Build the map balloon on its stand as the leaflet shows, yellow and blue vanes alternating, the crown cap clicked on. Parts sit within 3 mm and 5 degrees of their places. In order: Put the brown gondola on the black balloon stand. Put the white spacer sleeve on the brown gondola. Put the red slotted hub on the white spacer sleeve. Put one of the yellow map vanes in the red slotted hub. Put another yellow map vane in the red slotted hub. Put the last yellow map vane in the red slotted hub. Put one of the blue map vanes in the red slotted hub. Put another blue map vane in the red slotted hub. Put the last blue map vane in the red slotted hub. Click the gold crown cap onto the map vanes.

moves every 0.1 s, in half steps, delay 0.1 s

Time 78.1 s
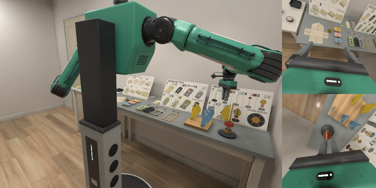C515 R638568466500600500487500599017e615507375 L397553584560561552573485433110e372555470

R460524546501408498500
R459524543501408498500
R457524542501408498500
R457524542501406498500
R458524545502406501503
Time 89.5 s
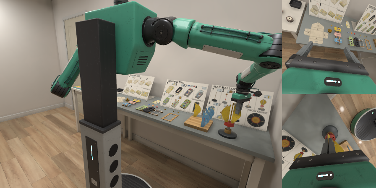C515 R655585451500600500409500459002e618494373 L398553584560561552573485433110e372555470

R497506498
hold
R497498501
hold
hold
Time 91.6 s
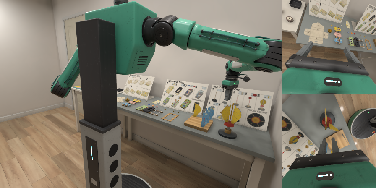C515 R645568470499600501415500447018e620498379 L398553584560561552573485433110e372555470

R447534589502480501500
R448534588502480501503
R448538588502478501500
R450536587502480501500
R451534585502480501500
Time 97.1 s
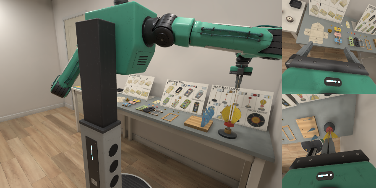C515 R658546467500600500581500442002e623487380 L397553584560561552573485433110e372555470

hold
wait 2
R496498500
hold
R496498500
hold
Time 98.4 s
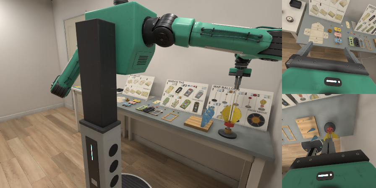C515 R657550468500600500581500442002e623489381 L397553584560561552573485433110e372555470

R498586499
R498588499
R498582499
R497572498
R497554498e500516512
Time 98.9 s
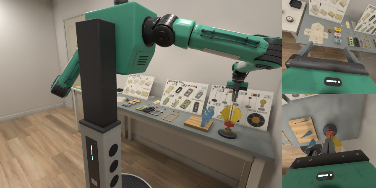C515 R657572468500600500581500441002e622496384 L398553584560561552573485433110e372555470

R498536499
R498516499
R497506498
hold
hold
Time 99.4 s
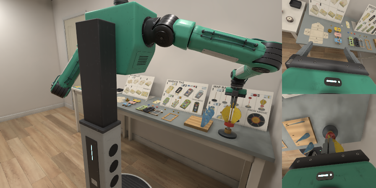C515 R657581468500600500581500441002e622499385 L397553584560561552573485433110e372555470

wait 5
R500498500
R502500501
R502500501
R501502498
R499502497
R499502497
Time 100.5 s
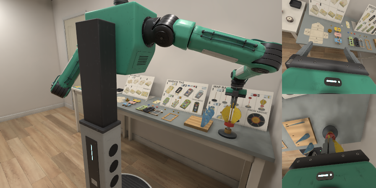C515 R657581468500600500581500441002e622499386 L397553584560561552573485433110e372555470

R498502499
R498502499
R498504499
R498506499
R498508499
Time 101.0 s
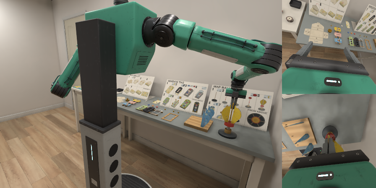C515 R658583468500600500581500441002e622500386 L397553584560561552573485433110e372555470

R498508499
R497510498
R497510498
R498508499
hold
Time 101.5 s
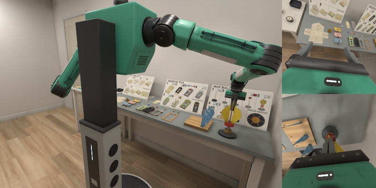C515 R657586468500600500581500441002e622501387 L397553584560561552573485433110e372555470

hold
hold
R498496499500500500513
hold
hold
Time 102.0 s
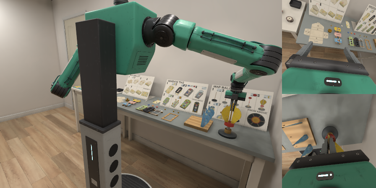C515 R658586468500600500581500441014e622502387 L397553584560561552573485433110e372555470

hold
R497492498
R497468498
R498438499
R496408500
R485400498500506500500
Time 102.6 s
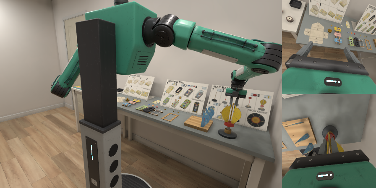C515 R657580468500600500581500441015e622499386 L398553584560561552573485433110e372555470

R457428499500530500500
R429468499499556502503
R418502502498574503500
R421522501498582503500
R427536500499582502500
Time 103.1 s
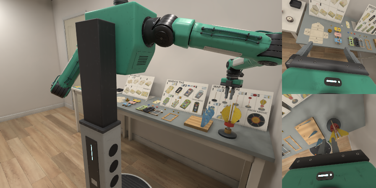C515 R645566468499600500556500417018e622492380 L397553584560561552573485433110e372555470

R429542499501584503500
R431546500501584503500
R436546500501582503503
R442546501501576503500
R449542501501568503500
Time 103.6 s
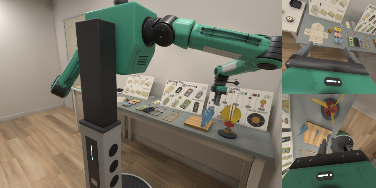C515 R627577468498600501484500401021e620496379 L397553584560561552573485433110e372555470

R461534501501554503500
R469526498501542503500
R479516497500528500500
R487508499500518500500
R494504499
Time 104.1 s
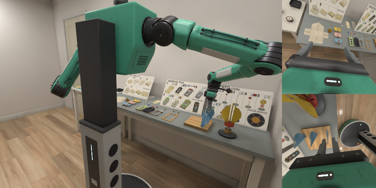C515 R618586468497600502442500419021e619500379 L397553584560561552573485433110e372555470

hold
hold
hold
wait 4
R504516509
R508538518e501528523
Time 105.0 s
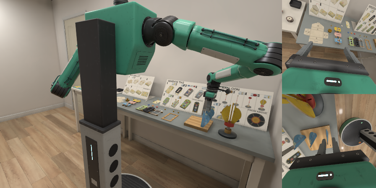C515 R617587468496600502439500421021e619501379 L397553584560561552573485433110e372555470

R506560517
R504568509
R497562501
R497542501
R498520499
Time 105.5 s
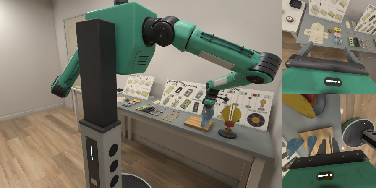C515 R618601472496600502439499421021e618510385 L398553584560561552573485433110e372555470

hold
R498500499
R498498499500500500479
hold
hold
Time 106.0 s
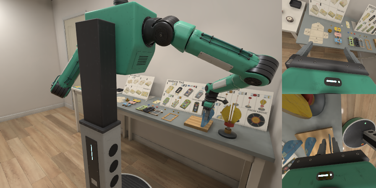C515 R618604472496600502439499421018e617511385 L397553584560561552573485433110e372555470

hold
hold
hold
R503476499501504498500
R503452499501512498500
R507440499502536497500
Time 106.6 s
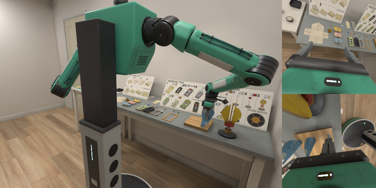C515 R618603471496600501439498421002e618511385 L397553584560561552573485433110e372555470

R510442499502562497500
R511444497500578500500
R514444496499584502500
R514444496499586502500
R511444497500586500500
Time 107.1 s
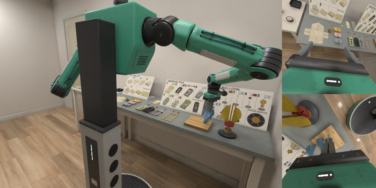C515 R621588471499600503406500465002e619504381 L397553584560561552573485433110e372555470

R511444497498586499500
R511444497499588502500
R514446496499586502500
R514446496500586500500
R511444497500586500500
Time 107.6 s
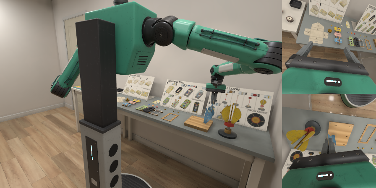C515 R625574471501600502409500542002e619499379 L397553584560561552573485433110e372555470

R511444497499588502500
R514444496499586502500
R515446497499586502500
R515446497499586502500
R516446496500586500500
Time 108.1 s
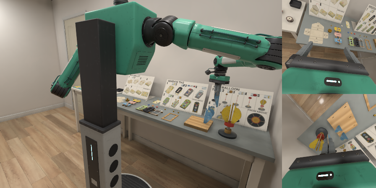C515 R629559470501600501466500594002e620495378 L397553584560561552573485433110e372555470

R521448496500586500500e504482500
R525452496502586501500
R535464495502586501500
R543480493502584501500
R545490494499580502500
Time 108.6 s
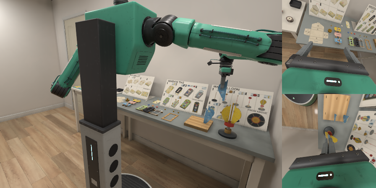C515 R636547470501600500543500590002e621492378 L397553584560561552573485433110e372555470

R542496494500572500500
R537498496500560500500
R528498495501546498500
R516498496501532498500
R509498496500520500500
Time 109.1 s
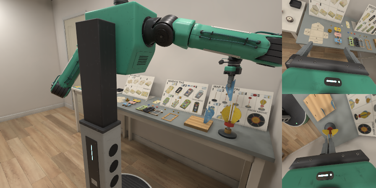C515 R647546469500600500587500550002e621493379 L398553584560561552573485433110e372555470

hold
hold
R498498499501500498500
hold
hold
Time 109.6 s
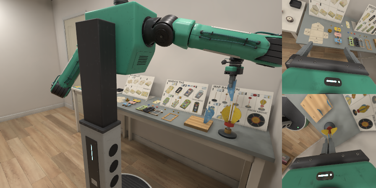C515 R648546468500600500591500542002e621494379 L397553584560561552573485433110e372555470

R498516499
R498536499
R497560498500498500500
R497574498
R498584499
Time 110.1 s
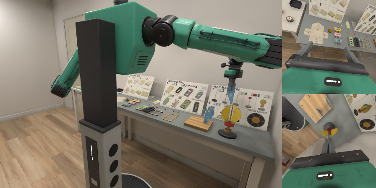C515 R648553468500600500591500542002e621496379 L397553584560561552573485433110e372555470

R498586499
R498584499
R498574499
R498556499
R498536499
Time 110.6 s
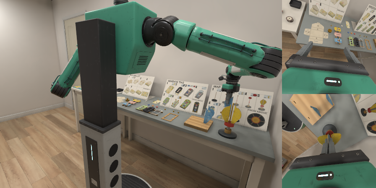C515 R648576468500600500591500542002e619504381 L397553584560561552573485433110e372555470

R498518499500500500500
hold
hold
hold
hold
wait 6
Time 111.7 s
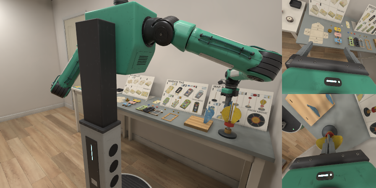C515 R648581468500600500591500542002e618507382 L397553584560561552573485433110e372555470

R497498498
R497500498
R497502498
R497504498
R498504499
R498502499
R498502499
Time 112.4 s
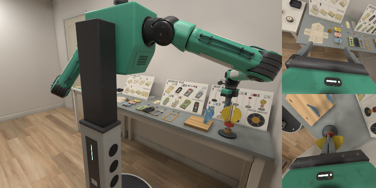C515 R648582468500600500591500542002e618507382 L397553584560561552573485433110e372555470

hold
R498504499
R498508499
R498510499
R498510499
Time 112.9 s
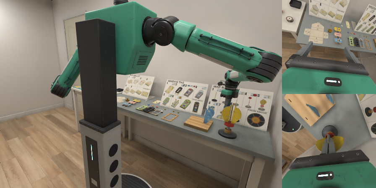C515 R648583468500600500591500542002e618508383 L397553584560561552573485433110e372555470

R498510499
R499508497
R499504497
hold
hold
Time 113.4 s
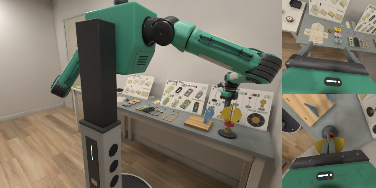C515 R648586468500600500591500542002e617509383 L397553584560561552573485433110e372555470

R498498499500500500513
hold
hold
hold
hold
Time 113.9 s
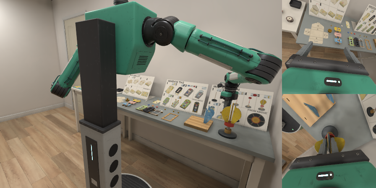C515 R648586468500600500591500542015e617509383 L397553584560561552573485433110e372555470

R497478498
R497450498
R497416501
R492394502
R486412508500480500500
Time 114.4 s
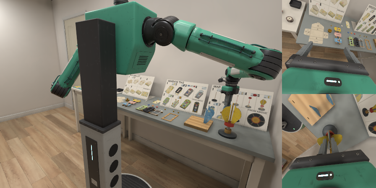C515 R648574468500600500591500542015e618505381 L398553584560561552573485433110e372555470

R478462515500450500500e508486507
R474502517498428499500
R479512516498418499503
R480514514500414500500
R482514511500414500500
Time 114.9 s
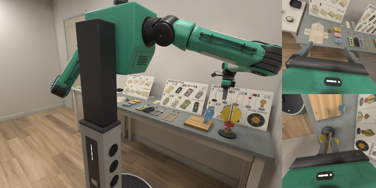C515 R643568472500600500556500583018e620502382 L397553584560561552573485433110e372555470

R482514511499412497500
R482514511499412497500
R482516511500412500500
R485516510500414500500
R487516511501414498500
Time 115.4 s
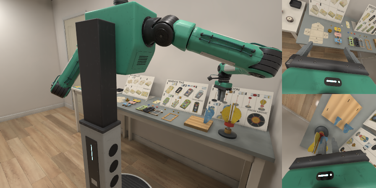C515 R639572475501600500480500598018e620504385 L397553584560561552573485433110e372555470

R487514511501414498503
R485516510501412498500
R483516509501412498500
R483518509501414498500
R485518510500414500500
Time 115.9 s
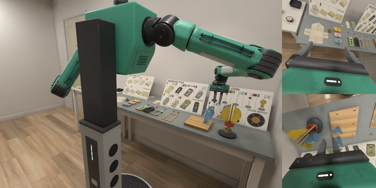C515 R635577478501600502416500554021e620505386 L397553584560561552573485433110e372555470

R487516511500414500500
R485516510501412498500e505498512
R485516510503412499500
R486516508502414501500
R486516508500416500500
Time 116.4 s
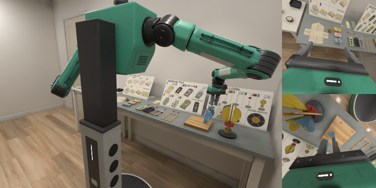C515 R632582481499600503402500478021e621506389 L397553584560561552573485433110e372555470

R484516507500422500500
R487514506502434501500
R491510504502446501500
R494506503501460498500
R495504501501474498500
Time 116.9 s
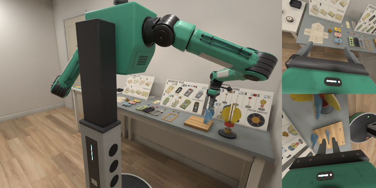C515 R629586483496600503433499426021e621508392 L397553584560561552573485433110e372555470

R496502500500488500500
hold
hold
R503518506
R506540513
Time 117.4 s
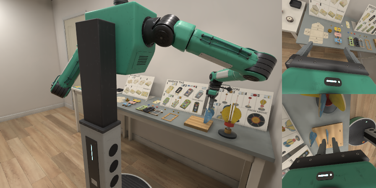C515 R629587484496600502439500421021e621508393 L397553584560561552573485433110e372555470

R504560514500498500500
R501568507
R499558502
R498542499
R498520499
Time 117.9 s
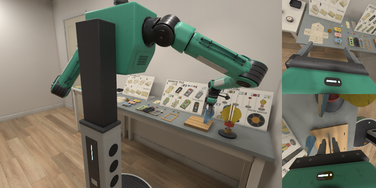C515 R630602486496600502440499420021e619516398 L397553584560561552573485433110e372555470

hold
R498498499
R498498499500500500479
hold
hold
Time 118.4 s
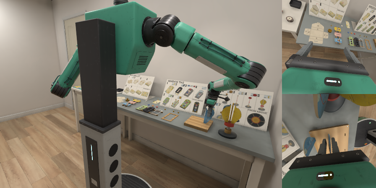C515 R629604486496600502440499420007e618517398 L397553584560561552573485433110e372555470

hold
hold
hold
R500474496502504501500
R502446492501510498500
R509416480501532498500
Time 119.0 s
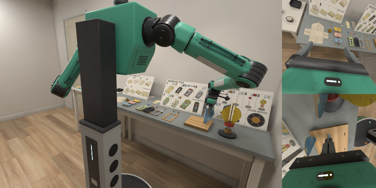C515 R630601486496600503438499421002e619517398 L397553584560561552573485433110e372555470

R514400467498554499500
R518390460497568501500
R519386458497574501500
R519384458497578501500
R518386457497578501500
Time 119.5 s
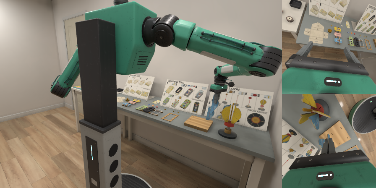C515 R634574477499600503407500464002e621503387 L397553584560561552573485433110e372555470

R520386454497578501500
R523392448497576501500
R528414440497570501500
R531442433497564501500
R530472434497554501500
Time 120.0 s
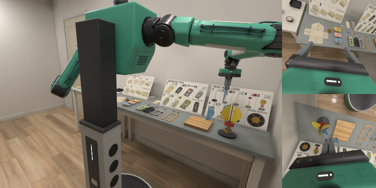C515 R641548464500600501405500531002e621485375 L397553584560561552573485433110e372555470

R528488442500542500500
R519498458500528500500
R510498474500516500500
R502500488500508500500
hold
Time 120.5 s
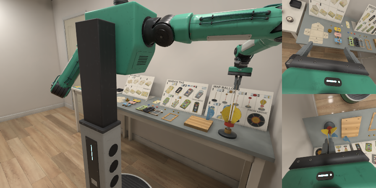C515 R647546453500600500418500557002e617472367 L397553584560561552573485433110e372555470

hold
hold
R499516497
R500536496
R500560496
R499574497
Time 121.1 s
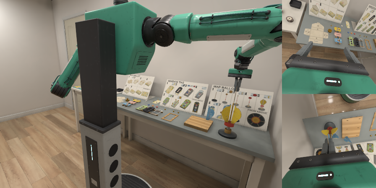C515 R647550452500600500418500557002e617473367 L397553584560561552573485433110e372555470

R499586497
R501586498
R498582499
R498572499
R498554499
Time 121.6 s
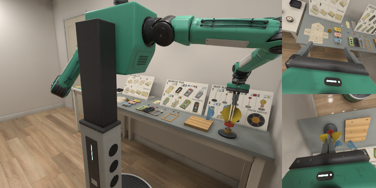C515 R647572452499600500418500557002e619482370 L398553584560561552573485433110e372555470

R496538500
R498518499
hold
R498496499
hold
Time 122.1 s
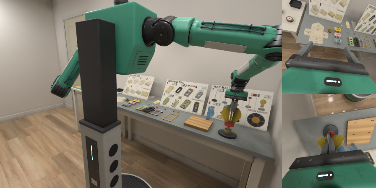C515 R647581452500600500418500557002e619487372 L397553584560561552573485433110e372555470

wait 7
R496498500
R492500502498504499500
R491502504
R494504503500502500500
R497504501
